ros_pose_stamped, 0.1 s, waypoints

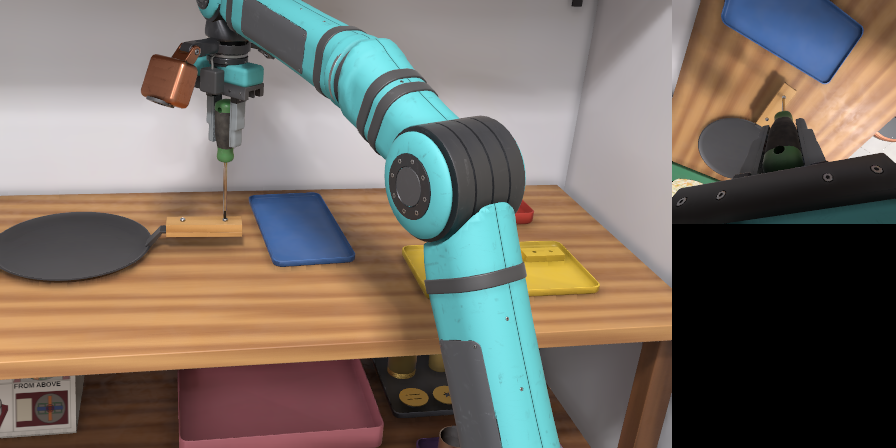R 712 476 199, -2 2 -100, -50 -87 -1, 32. Camera -545 247 636, 91 3 -42, 6 -100 6
pose: {position: {x: 0.7122, y: 0.4760, z: 0.1987}, orientation: {x: -0.966, y: 0.258, z: 0.014, w: 0.009}}
gripper: {position: 0.0316}

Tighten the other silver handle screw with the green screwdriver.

pose: {position: {x: 0.7129, y: 0.4761, z: 0.1941}, orientation: {x: -0.835, y: 0.550, z: 0.012, w: 0.008}}
gripper: {position: 0.0218}
